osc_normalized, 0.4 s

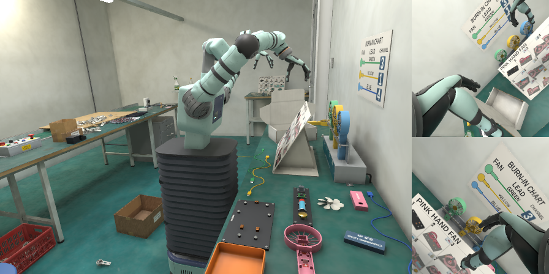R 495 30 400, -1 0 -100, 100 0 -1, 68, tips 13 -1 105, 18 79 106, 3 80 105. L 310 335 461, 0 0 -100, -100 0 0, 81, tips 13 10 103, 18 -89 104, 3 -90 105. Base. Camera 459 -1253 485, -31 91 -27, 95 30 -7

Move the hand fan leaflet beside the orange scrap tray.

[0.319, 0.002, -0.357, 0.001, -0.009, -0.015, -0.04, 0.007, 0.121, -0.006, -0.001, -0.082, -0.007, 0.000, -0.058, -0.006, 0.003, -0.002, 0.000, 0.000, 0.000, 0.000, -1.00, 0.000, 0.000, 0.000, 0.000, 0.000, 0.000, 0.000, 0.000, 0.000, 0.000, 0.000, 0.000]
